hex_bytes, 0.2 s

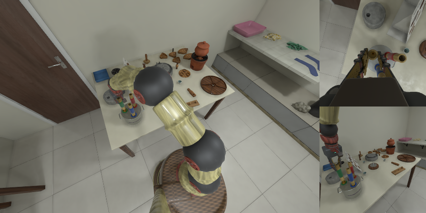R -323 733 532, -25 93 27, 72 -1 70, 30. Camera 1826, 0 84 54, 100 0 0

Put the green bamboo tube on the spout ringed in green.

7F0800847800800800FFF
